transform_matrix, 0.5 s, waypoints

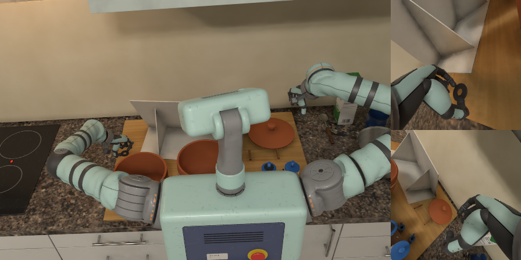R 408 -233 339, 0 0 -100, 97 24 0, 26, tips 13 13 91, 13 66 92, 5 37 62. L 561 399 39, 0 0 -100, -70 72 0, 17, tips 14 -18 91, 14 -58 92, 5 -37 55. Base. Camera -557 34 1127, 75 5 -66, 0 -100 -7
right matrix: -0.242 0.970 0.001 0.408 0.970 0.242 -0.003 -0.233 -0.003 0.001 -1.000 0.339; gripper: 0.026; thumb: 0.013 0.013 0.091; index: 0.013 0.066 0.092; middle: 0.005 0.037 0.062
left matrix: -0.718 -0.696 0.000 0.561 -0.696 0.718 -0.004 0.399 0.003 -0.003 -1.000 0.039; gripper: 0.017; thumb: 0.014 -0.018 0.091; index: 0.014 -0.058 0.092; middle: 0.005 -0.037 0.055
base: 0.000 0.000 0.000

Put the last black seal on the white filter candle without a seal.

right matrix: -0.242 0.970 0.002 0.408 0.970 0.242 -0.002 -0.233 -0.003 0.002 -1.000 0.339; gripper: 0.025
left matrix: -0.670 -0.743 0.012 0.511 -0.743 0.670 -0.004 0.269 -0.005 -0.011 -1.000 0.162; gripper: 0.002; thumb: 0.014 -0.021 0.090; index: 0.015 -0.054 0.090
